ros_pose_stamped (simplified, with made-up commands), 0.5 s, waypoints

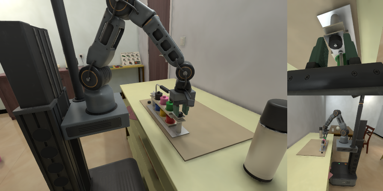R 402 -189 889, 0 4 -100, -99 13 0, 32. Base. Camera 90 -632 1181, 28 89 -37, 95 -31 -4
pose: {position: {x: 0.4020, y: -0.1893, z: 0.8885}, orientation: {x: -0.658, y: 0.753, z: 0.014, w: 0.013}}
gripper: {position: 0.0325}
base: {forward: 0.0000, left: 0.0000, turn_left: 0.000}

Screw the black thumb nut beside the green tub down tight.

pose: {position: {x: 0.4015, y: -0.1887, z: 0.8885}, orientation: {x: -0.879, y: 0.477, z: 0.015, w: 0.008}}
gripper: {position: 0.0215}
